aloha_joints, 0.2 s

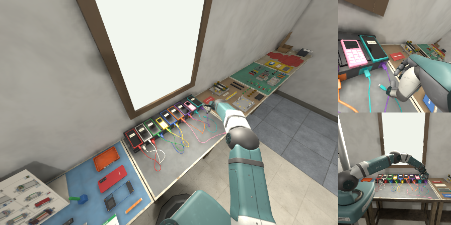R joints -41 69 51 22 16, 633 530 99, -8 15 -99, 88 48 0, 8, tips 17 30 106, 18 63 108, 6 43 74. Torso joints 698. Base. Head 52 50. Camera -9 234 825, 39 51 -77, 79 -62 0
[-0.718, 1.206, 0.888, 0.378, 0.279, 0.08, 0.017, 0.030, 0.106, 0.018, 0.063, 0.108, 0.006, 0.043, 0.074, 0.698, 0.000, 0.000, 0.000, 0.908, 0.872]

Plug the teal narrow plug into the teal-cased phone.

[-0.719, 1.202, 0.897, 0.373, 0.279, 0.09, 0.018, 0.030, 0.106, 0.018, 0.063, 0.108, 0.006, 0.043, 0.075, 0.698, 0.008, 0.000, 0.000, 0.908, 0.873]
